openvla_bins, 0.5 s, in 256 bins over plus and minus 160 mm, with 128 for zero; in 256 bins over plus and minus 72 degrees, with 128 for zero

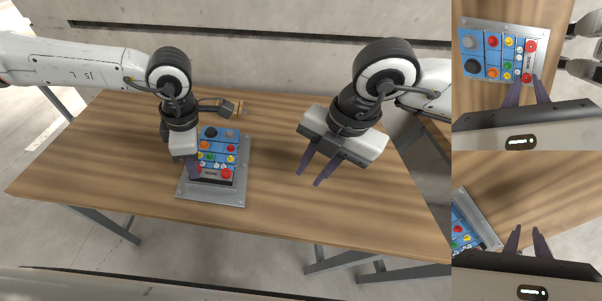R 200 58 437, 0 62 78, 73 53 -43, 32. L -83 45 479, 0 62 78, 13 78 -61, 31. Base. Head 5 52. Camera 491, 0 -62 -78

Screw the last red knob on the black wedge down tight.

128 128 128 128 128 128 64 131 130 127 128 63 46 62 128 128 128 128 128
